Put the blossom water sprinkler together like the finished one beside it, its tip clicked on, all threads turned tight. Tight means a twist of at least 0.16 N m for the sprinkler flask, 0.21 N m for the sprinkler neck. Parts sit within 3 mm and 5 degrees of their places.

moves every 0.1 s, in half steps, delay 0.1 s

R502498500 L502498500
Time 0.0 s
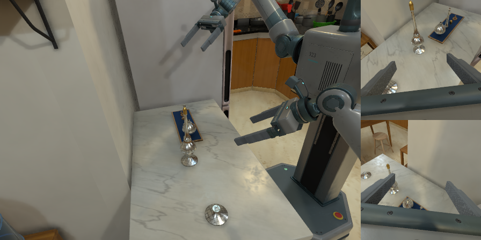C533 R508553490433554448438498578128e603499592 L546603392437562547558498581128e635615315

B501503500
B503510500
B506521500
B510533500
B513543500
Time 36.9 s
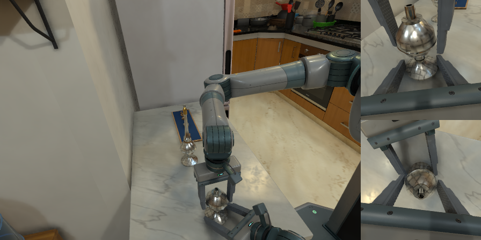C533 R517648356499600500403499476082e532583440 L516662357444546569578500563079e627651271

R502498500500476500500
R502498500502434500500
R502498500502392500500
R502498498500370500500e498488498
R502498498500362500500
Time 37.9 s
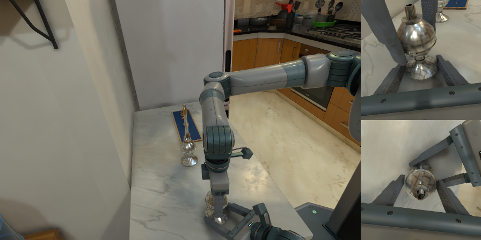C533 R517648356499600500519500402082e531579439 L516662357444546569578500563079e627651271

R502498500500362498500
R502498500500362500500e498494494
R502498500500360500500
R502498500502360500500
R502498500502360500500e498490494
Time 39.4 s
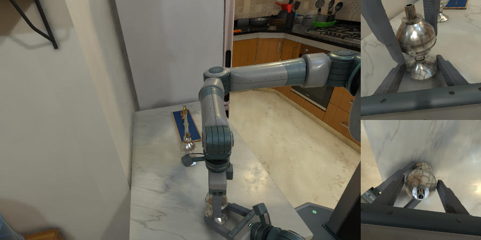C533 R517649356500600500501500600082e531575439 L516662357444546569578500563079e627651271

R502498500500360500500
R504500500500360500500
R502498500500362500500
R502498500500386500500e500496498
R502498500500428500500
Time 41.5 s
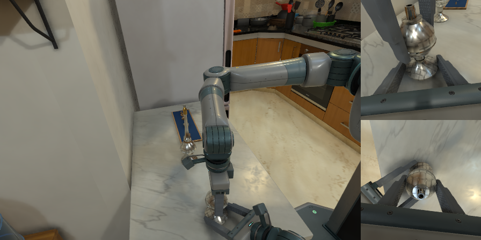C533 R518649356500600500519500598071e531575439 L516662357444545569578500563079e627650271

R502498500500640500500
R502498500500638502500
R502498500500640502500e500504498
R502498500500640502500
R502498500500640502500
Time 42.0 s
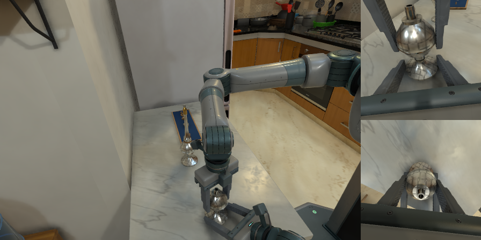C533 R517649356500600500590500544071e531577439 L516662357444545569578500563079e627651271

R502498500500638502500
R502498500500638502500e500510496
R502498500500640502500
R502498500500640502500
R502498500500640502500e500508496
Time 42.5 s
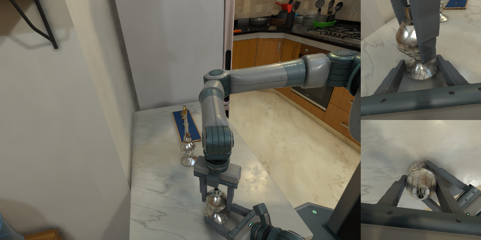C533 R517649356500600500585500447071e531578439 L516662357444545569578500563079e627651271

R502498500500640502500
R502498500500640502500
R502498500500640500500
R502498500500638500500e500510494
R502498500500638500500
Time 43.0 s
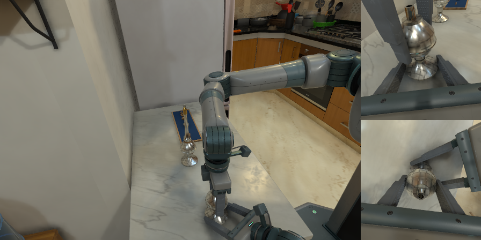C533 R517649356500600500499500400071e531581440 L516662357444545569578500563079e627651271

R502498500500638500500
R502498500500640500500e500510494
R502498500500640500500
R502498500500616500500
R502498500500572500500
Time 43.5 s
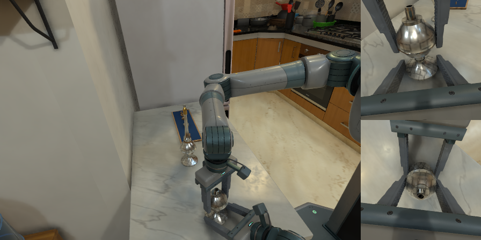C533 R517649356500600500415500448071e532582440 L516662357444546569578500563079e627651271

hold
hold
hold
hold
R502498500500500500511
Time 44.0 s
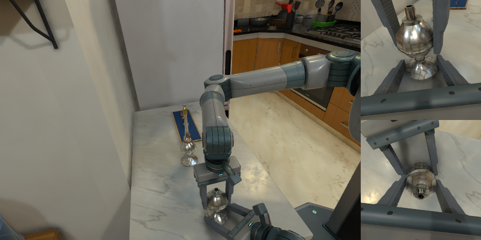C533 R517649356500600500403500477071e532584440 L516662357444546569578500563079e627651271

hold
hold
hold
R502498500502476500500
R502498500502432500500
R502498498500392500500e498490496
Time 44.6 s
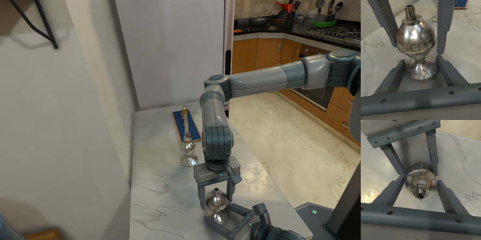C533 R517649356500600500404500471082e532584440 L516662357444546569578500563079e627651271

R502498500500370500500
R502498500500364500500
R504498500500360500500
R504498500500360500500e498488498
R502498500500360500500
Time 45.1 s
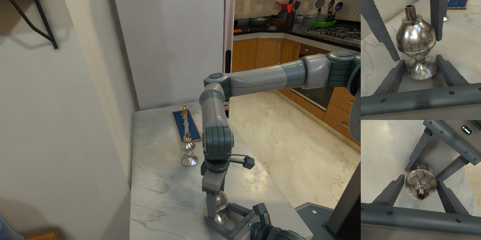C533 R517649356500600500467500405082e532582440 L516662357444546569578500563079e627651271

R502498500502362500500
R502498500502362500500
R502498500502360500500e498486496
R502498500500360500500
R502496500500360500500
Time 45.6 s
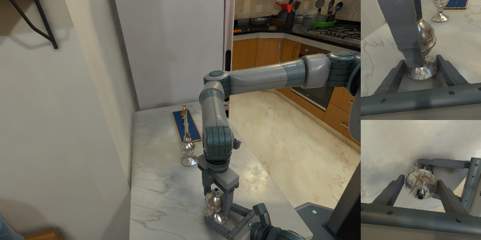C533 R517649356500600500571501429082e531578440 L516662357444546569578500563079e627651271

R502498500500360500500
R502496498500360500500
R502498498502362500500e498490494
R502498500502362500500
R502498500502362500500
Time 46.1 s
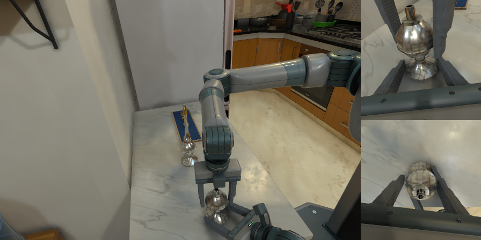C533 R517649356500600500599500513082e531577440 L516662357444546569578500563079e627651271

R502498500500360500500
R502498500500360500500
R502498500500360500500e500492500
R502498500500360500500
R502496500500362500500
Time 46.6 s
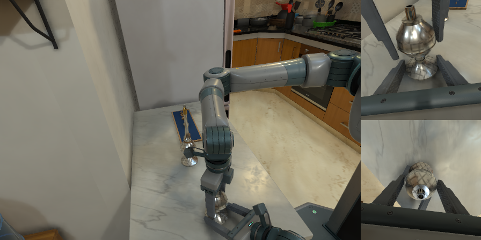C533 R517649356500600500541500591082e531576439 L516662357444546569578500563079e627651271

R502498500500362500500
R502498500500362500500
R502498500500360500500e498494494
R502498500500360500500
R502498500500360500500
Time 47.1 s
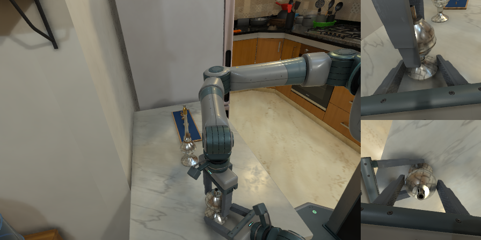C533 R517649356500600500436500577082e531574439 L516662357444546569578500563079e627651271

R502498500500384500500
R502498500500428500500
hold
hold
R502498500500500500460
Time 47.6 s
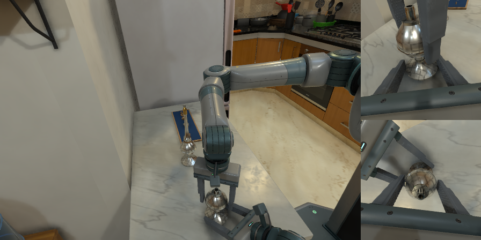C533 R517649356500600500406500534082e531574440 L516662357444546569578500563079e627651271

R502498500500500500460
R502498500502500500460
R502498500500500500490
R502498500500524500490e499494492
R502498500500568500490
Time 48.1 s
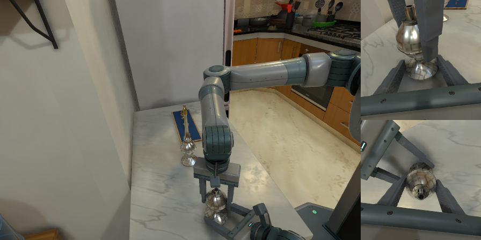C533 R517649356500600500406500535071e531574439 L516662357444546569578500563079e627651271

R502498500500608500500
R502498500500632502500
R502498500500638502500
R502498500500640502500e500504498
R502498500500638502500
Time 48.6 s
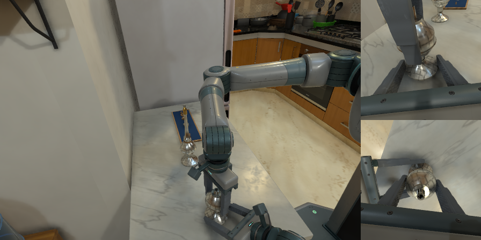C533 R517649356500600500469500595071e531575439 L516662357444545569578500563079e627651271

R502498500500638502500
R502498500500640500500
R502498500500640500500e500510496
R502498500500640500500
R502498500500638502500
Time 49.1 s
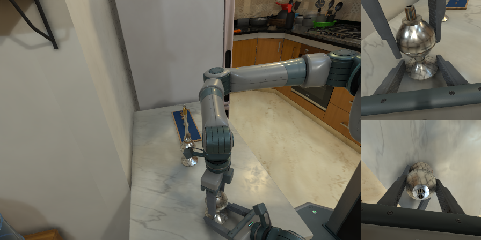C533 R517649356500600500557500582071e531576439 L516662357444545569578500563079e627651271

R502498500500640502500e500506498
R502498500500640502500
R502498500500640502500
R502498500500640502500
R502498500500638502500e500508496
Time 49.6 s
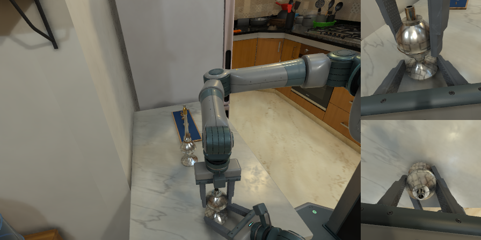C533 R517649356500600500600500495071e531577439 L516662357444545569578500563079e627651271

R502498500500638502500
R502498500500638502500
R502498500500640502500e500508496
R502498500500640502500
R502498500500640502500
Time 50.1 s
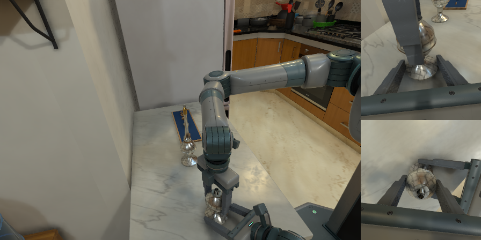C533 R517649356500600500548500412071e531579440 L516662357444545569578500563079e627651271

R502498500500640500500
R502498500500640500500e500510494
R502498500500640500500
R502498500500640500500
R502498500500638500500e500510494
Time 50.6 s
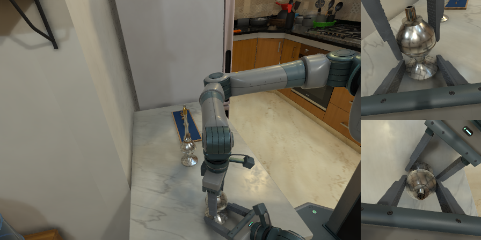C533 R517649356500600500451500413071e532581440 L516662357444546569578500563079e627651271

R502498500500638500500
R502498500500614500500
R502498500500572500500
R502498500500532500500
hold
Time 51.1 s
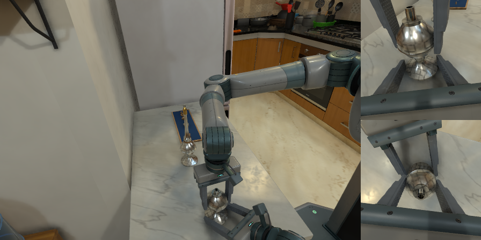C533 R517649356500600500403500476071e532584440 L516662357444546569578500563079e627651271

hold
hold
R502498500500500500511
hold
hold
hold
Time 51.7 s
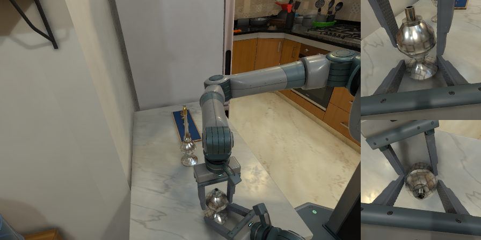C533 R517649356500600500403500477082e532584440 L516662357444545569578500563079e627651271

R502498500500494500500
R502498500500460500500
R502498500500420500500
R502498500500390500500e498488498
R502498500500378500500
R502498500500376500500
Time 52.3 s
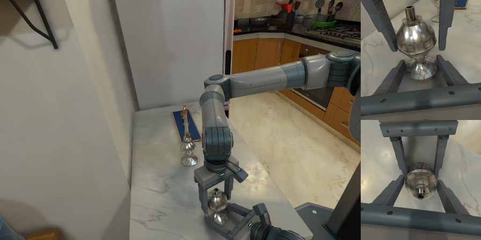C533 R517649356500600500417500444082e532583440 L516662357444545569578500563079e627651271

R504498500502374500500
R502498500502374500500e498492494
R502498498500374500500
R502498500500376500500
R502498500500376500500e498488498
